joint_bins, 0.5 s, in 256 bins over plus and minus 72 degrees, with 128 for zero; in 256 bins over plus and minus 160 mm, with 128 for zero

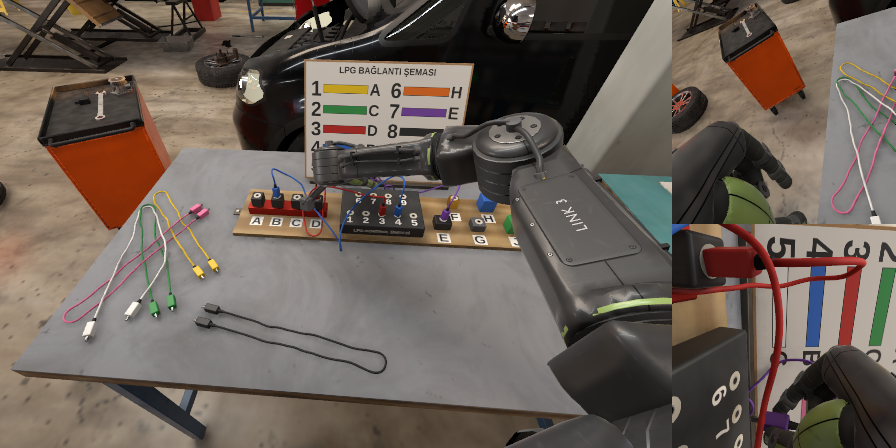R joints 92 24 -115 71 40 -78 47, 650 -293 913, 0 -75 -66, 100 0 -1, 1, tips 16 36 125, 17 59 126, 7 45 62, -10 43 56, -22 42 51. L joints 104 81 -93 106 79 -64 41, 492 397 1036, 3 -16 -99, -98 -18 0, 12, tips 15 -28 124, 15 -66 126, 6 -43 74, -10 -40 66, -21 -39 60. Torso joints 405. Base. Head -18 45. Camera 101 -23 1376, 67 -22 -71, -30 -95 0

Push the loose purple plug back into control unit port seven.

127 128 128 128 127 128 128 0 128 128 128 128 128 128 128 128 128 128 128 128 128 128 128 128 128 128 128 128 128 128 31 128 128 128 128 128 128 128 128 128 128 128 128 128 128 128 128 128 128 128 128 128
